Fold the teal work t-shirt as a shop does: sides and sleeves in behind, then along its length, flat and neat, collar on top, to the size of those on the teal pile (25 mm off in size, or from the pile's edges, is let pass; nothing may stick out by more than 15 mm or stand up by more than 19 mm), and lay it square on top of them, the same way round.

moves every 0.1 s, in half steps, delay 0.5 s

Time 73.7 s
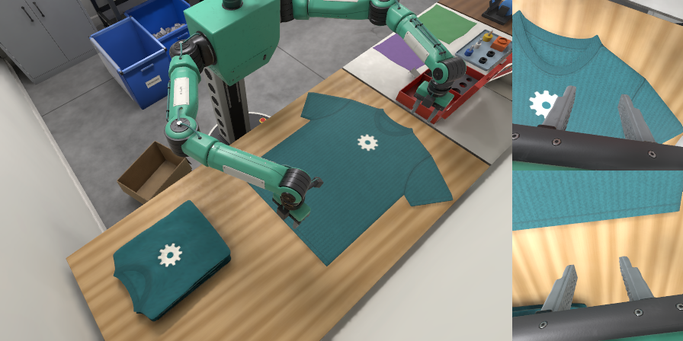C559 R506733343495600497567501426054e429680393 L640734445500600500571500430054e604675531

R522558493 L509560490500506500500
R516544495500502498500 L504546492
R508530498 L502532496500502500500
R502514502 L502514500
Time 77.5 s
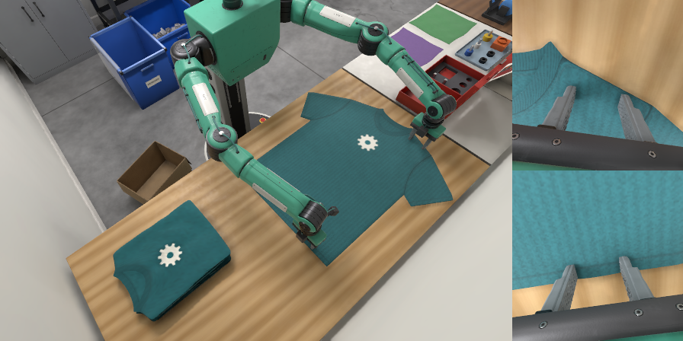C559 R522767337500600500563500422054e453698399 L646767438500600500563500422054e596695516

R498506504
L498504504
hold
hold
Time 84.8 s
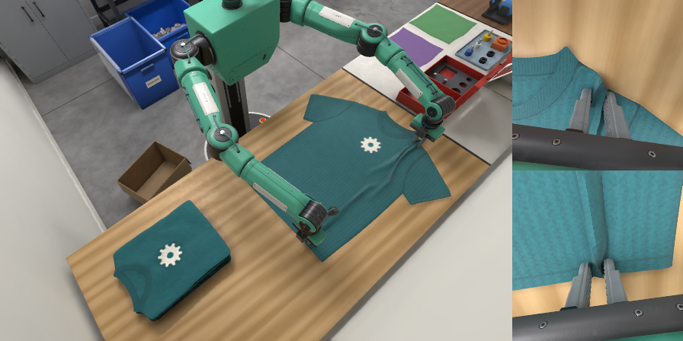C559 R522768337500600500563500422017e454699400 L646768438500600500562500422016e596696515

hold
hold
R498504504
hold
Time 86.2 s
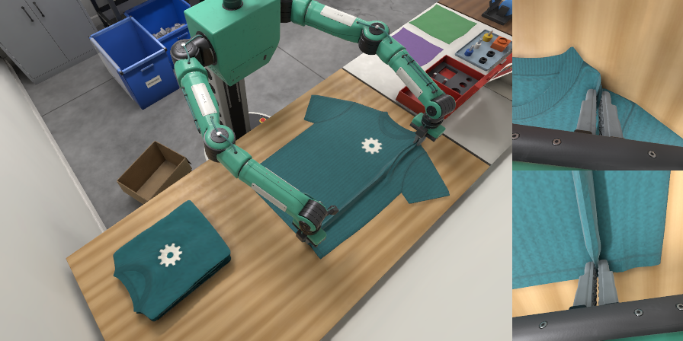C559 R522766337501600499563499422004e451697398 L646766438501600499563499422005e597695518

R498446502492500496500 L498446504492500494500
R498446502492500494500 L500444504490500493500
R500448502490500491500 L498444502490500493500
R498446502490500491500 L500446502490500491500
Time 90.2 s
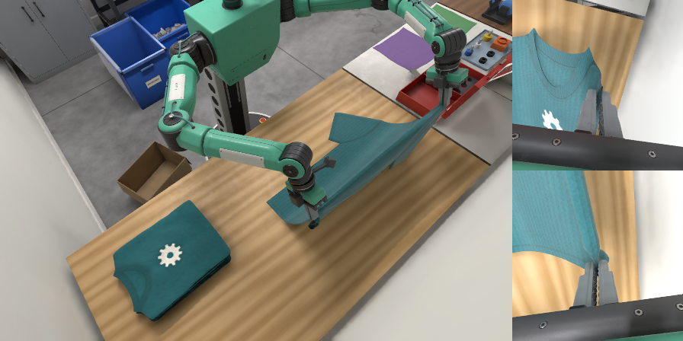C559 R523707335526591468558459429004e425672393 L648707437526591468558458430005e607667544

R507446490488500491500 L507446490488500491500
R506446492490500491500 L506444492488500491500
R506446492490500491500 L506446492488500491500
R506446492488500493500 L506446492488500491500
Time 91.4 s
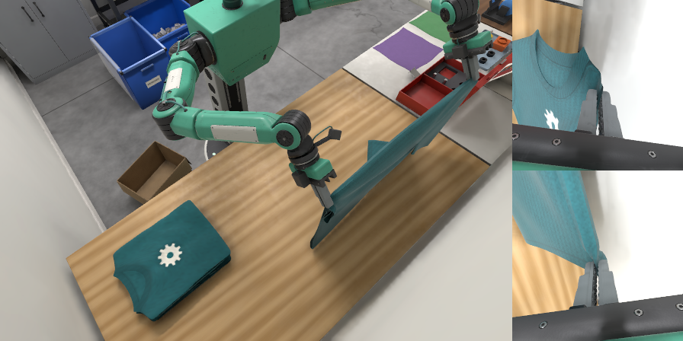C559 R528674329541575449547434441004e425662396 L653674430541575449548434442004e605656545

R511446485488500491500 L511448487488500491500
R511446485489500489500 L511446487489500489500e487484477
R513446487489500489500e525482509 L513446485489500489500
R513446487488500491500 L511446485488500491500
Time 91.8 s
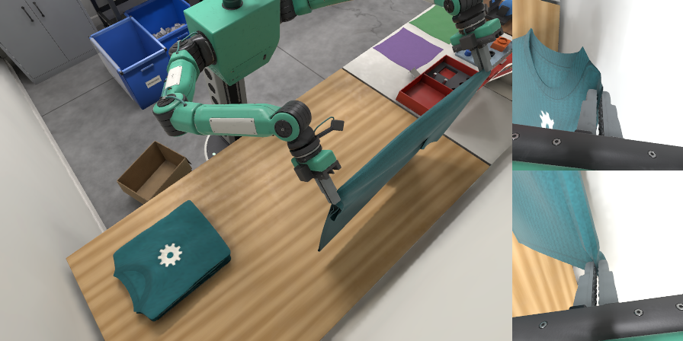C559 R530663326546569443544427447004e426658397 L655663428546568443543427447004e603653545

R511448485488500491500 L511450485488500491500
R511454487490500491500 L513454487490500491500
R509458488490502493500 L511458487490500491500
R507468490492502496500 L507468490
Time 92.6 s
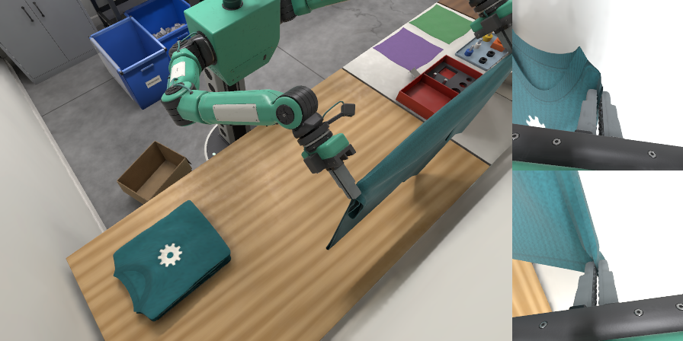C559 R536642319553553434534415459004e434652400 L661642420553553434534415459004e598648537

hold
hold
hold
hold
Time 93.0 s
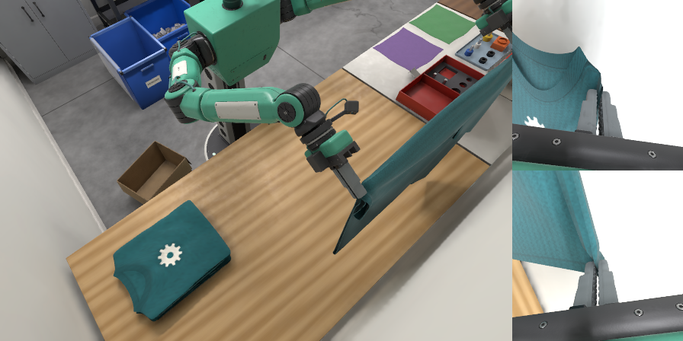C559 R537639317554550433532413461004e436651401 L662639419555549432531413462004e597647535

hold
hold
hold
hold
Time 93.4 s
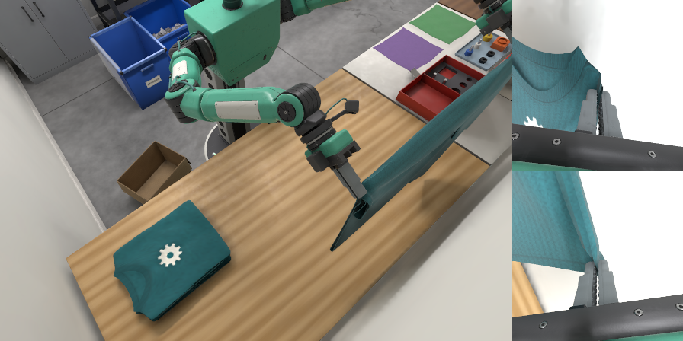C559 R537638317554550433532413461004e436650401 L662638419555549432531413462004e597647535

hold
hold
hold
hold
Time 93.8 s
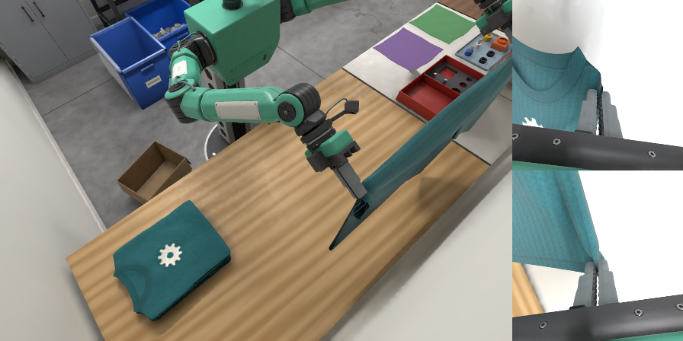C559 R537638317554550433532413461004e436650401 L662638419555549432531413462004e597647535

hold
hold
hold
hold
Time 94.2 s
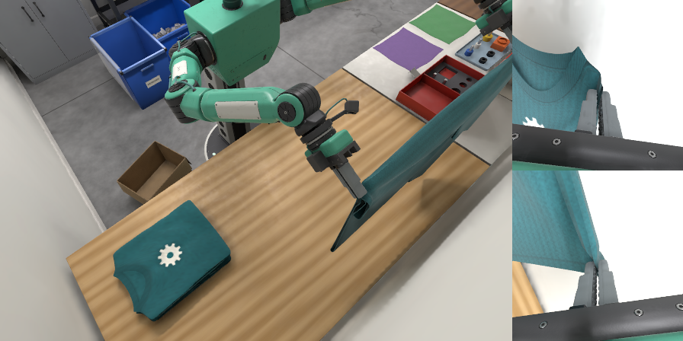C559 R537638317554550433532413461004e436650401 L662638419555549432531413462004e597647535

hold
hold
hold
hold
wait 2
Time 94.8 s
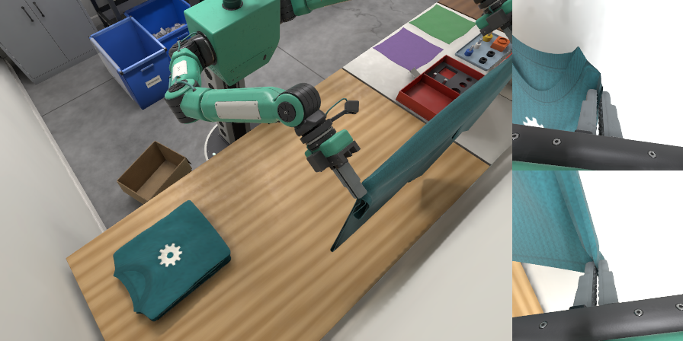C559 R537638317554550433532413461004e436650401 L662638419555549432531413462004e597647535

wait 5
R493502510502500500500 L494502508502498500500
R487506515504500502500 L487506515504498502500
R481510523504500504500 L481510525504500504500
R474516531506500504500 L476514531506500504500
R472522536508500504500 L472520536510500507500e508496527
R470526536510500507500 L468526538512500509500
R468530536510500507500 L468528538510500507500
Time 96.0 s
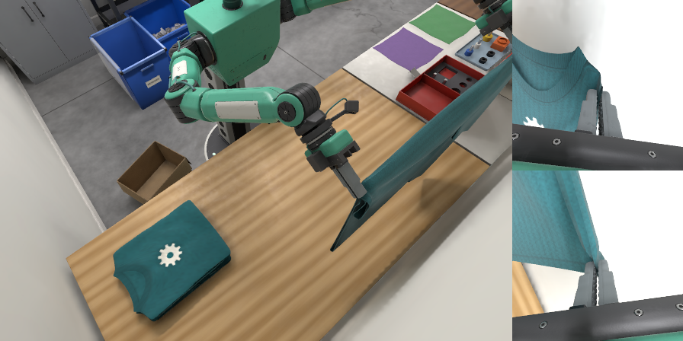C559 R537639318554551433532414461004e436651401 L662639419555550433532413461004e597647535

R470532538510500507500 L470532538508500506500
R470534536508500506500 L472532536508500506500
R472534536508500506500 L472532536508500506500
R470534534508500506500 L472534536508500506500
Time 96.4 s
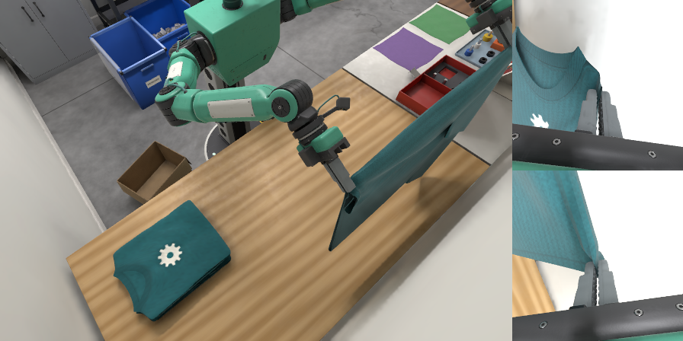C559 R532643324553555435535417457004e428651399 L658643425553555436535417457004e600647542

R472536534508500506500 L472536534508500506500
R472536534508500506500 L472536534508500506500e506508526
R472536534508500506500 L474536535508500504500e506506526
R472536532508500504500 L472534534508500504500e507510524
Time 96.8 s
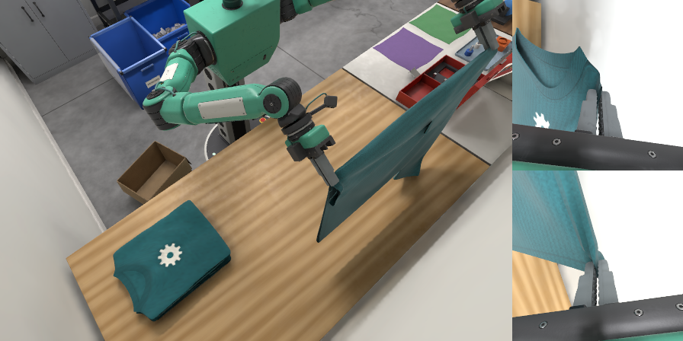C559 R526650331550562439539421452004e420653398 L651649433550562439539421452004e603648551

R472536532508500504500 L472536534506500506500e507512522
R472538532508500506500 L474536535506500506500
R472536534508500506500 L474536533508500506500
R472536534506500504500 L474536533508500504500
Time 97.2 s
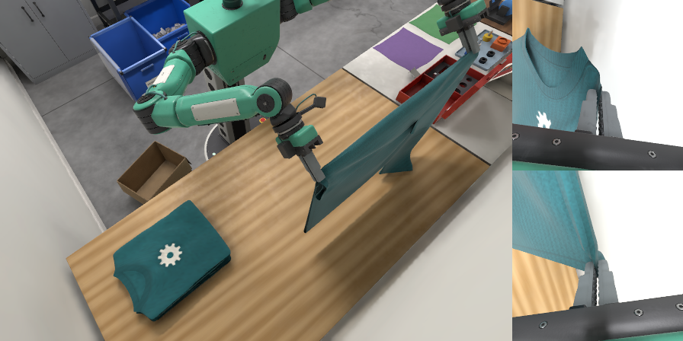C559 R520658338547567442542426448004e413656397 L645658440547567443543426448004e605650558

R472536532506500504500 L474536533506500504500
R474538531508500504500 L474536535506500504500
R474538533508500506500 L474536533508500506500
R474538533506500506500 L474538533508500506500
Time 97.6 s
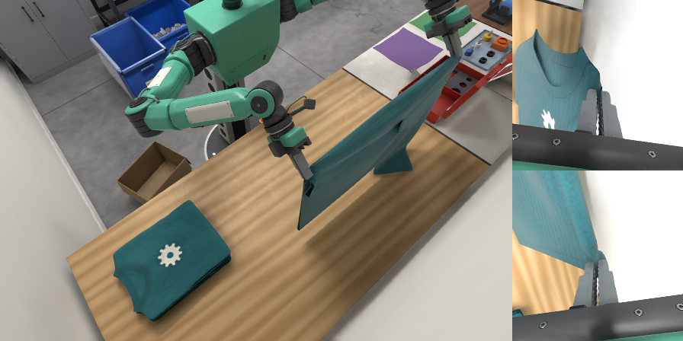C559 R515666345544572446545430444004e406659397 L640666447545571446545430445004e606652565

R474538531506500506500e480508501 L474538533506500506500e503508520
R476534529506500504500e484508501 L478534529506500504500
R478528527506500504500e486508501 L481528525506500504500
R483522519e494508500 L485522519
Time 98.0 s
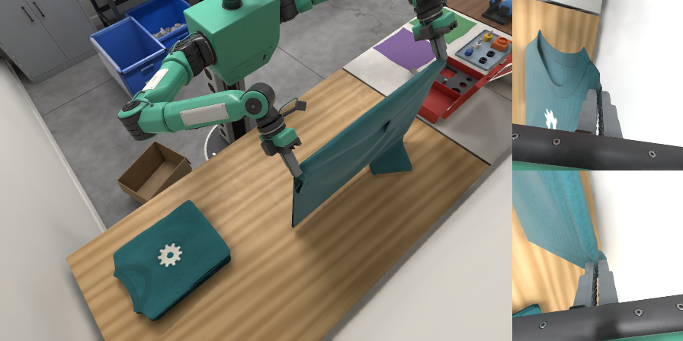C559 R509674352542575449547434441004e400662396 L634674453542575449548434442004e608656571

R489514511504500502500e496504500 L489514513502500502500
R494506508 L494506508
hold
R498498502
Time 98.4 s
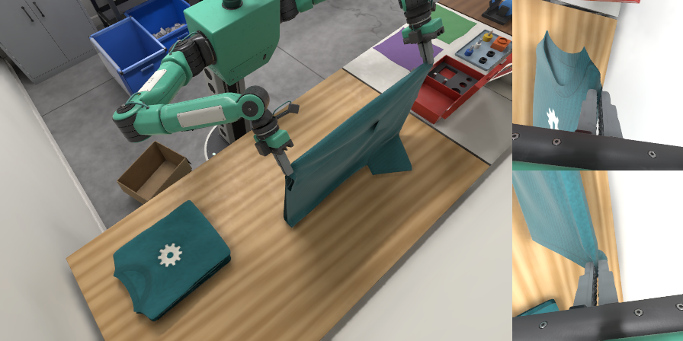C559 R504682358538579452550439439004e394665397 L629682460539579453550439439004e608658577

hold
L498498502502500500500
hold
R498498500
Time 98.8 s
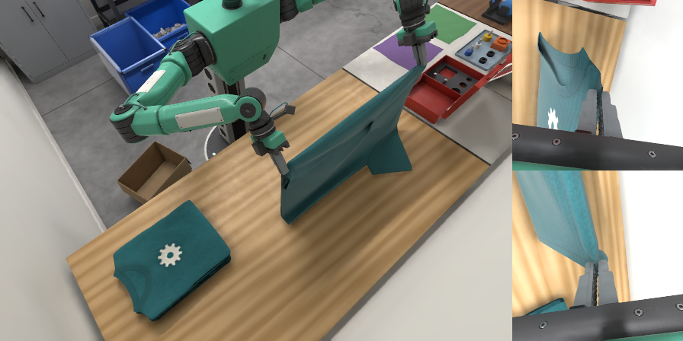C559 R502686361537581455551441437004e392666397 L627686462538581454551441438004e609659579

hold
hold
hold
hold
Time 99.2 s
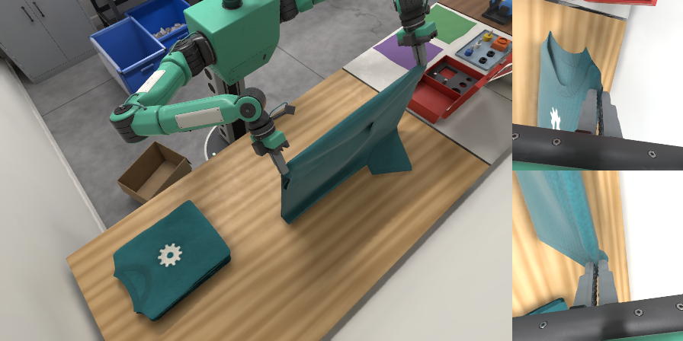C559 R502686361537581455551441437004e392666397 L627686462537581455551441438004e609659579

hold
hold
hold
hold
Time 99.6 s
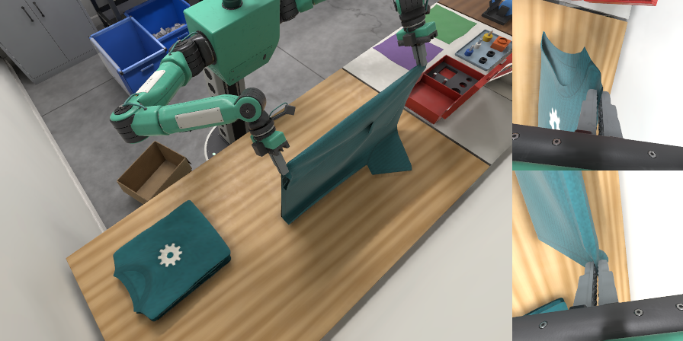C559 R502686361537581455551441437004e392666397 L627686462537581455551441437004e609659578

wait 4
R496504506 L496502506
R491510510 L493508512
R487516515502500502500 L487516517502500502500
R483520521 L485520521
R479526525502500502500 L481526525502500502500
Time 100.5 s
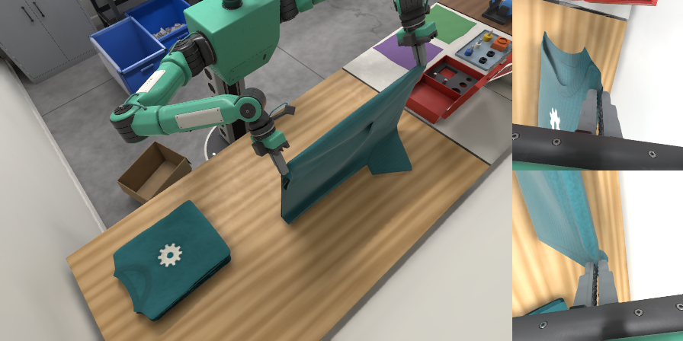C559 R502686361537581455551441437004e392666397 L627686462537581455551441437004e608659578

R476532527504500502500 L478530527502500502500
R476532527 L478532529504502502500
R476532527502500502500 L478534529
R476532529502500502500 L478534529502500502500
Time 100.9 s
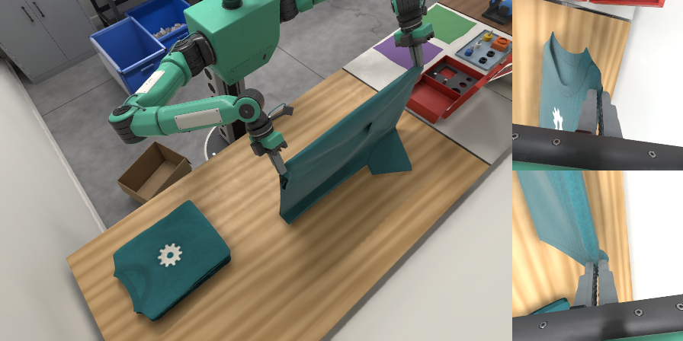C559 R500689363537582455551442437004e391667397 L625689465537582455552442437004e609660580

R476534529504500502500 L476532529502500502500
R478532529504500502500 L478532527504500502500
R478532529 L478532527504500502500e499510516
R476532527502500502500 L478534529e497508518
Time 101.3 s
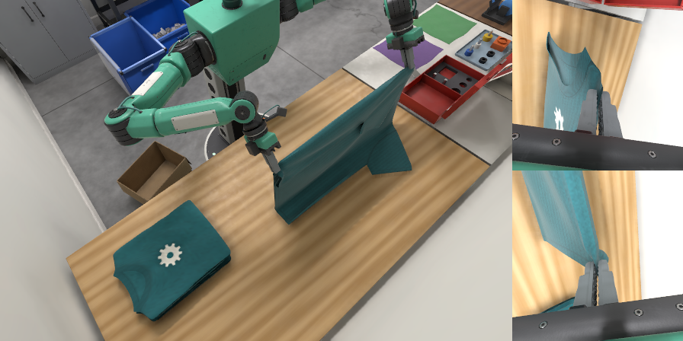C559 R496696368536583456552444436004e386670398 L621696470535583456552444436004e609663585

R476532527504500502500 L476532529502500502500
R476532529504500502500 L478532529504500502500
R476534529504500502500 L478532527504500502500
R476534527e484508507 L478532527502500502500
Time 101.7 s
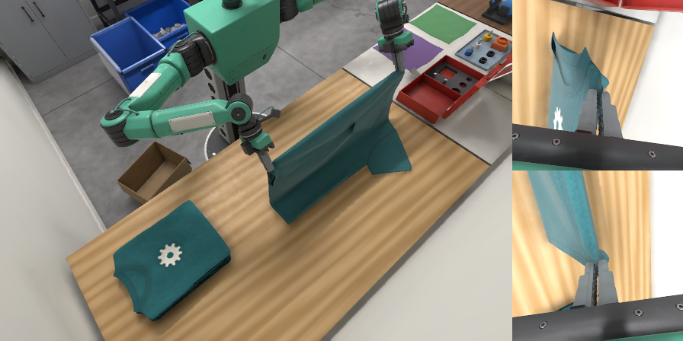C559 R491704374534584458553446435004e381673399 L616704476534584458553446435004e609667590

R476534527502500502500e486504507 L478532527502500502500
R476532529502500502500 L478532529502500502500
R478532529504500504500 L478534529504500502500
R478532527 L476534527504500502500
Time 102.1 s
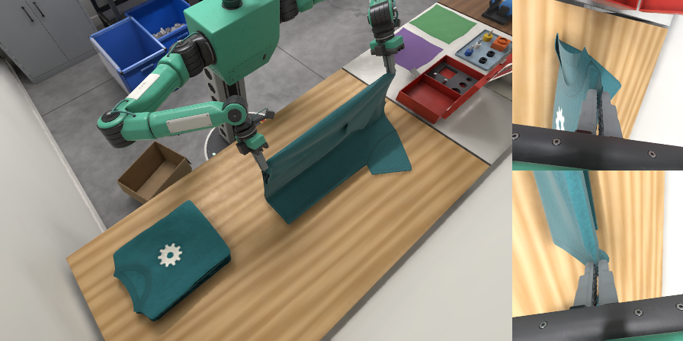C559 R487711380533585460553448434004e377676401 L612711481533585459554448434004e608669595

R478532527502500502500 L478534527504500502500
R476534529504500502500 L478534529
R476534527 L478534529502500502500
R476534527502500502500 L478532527502500504500
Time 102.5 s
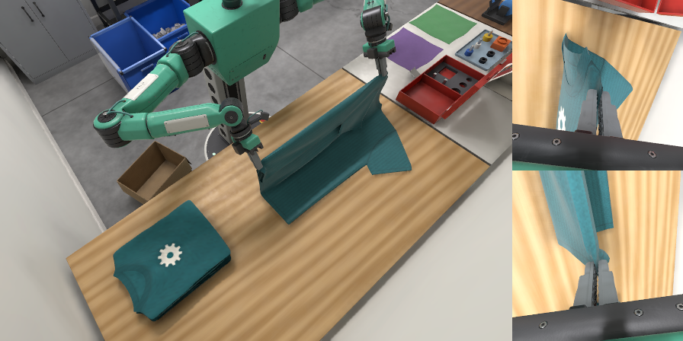C559 R482719385532586461554450433004e372678402 L607719487532586460554449433004e608673599

R478534529504500502500 L478534527504500504500
R478534527504500502500 L478534527504500502500
R478534527 L478534527504500502500
R476534527502500502500 L478534527
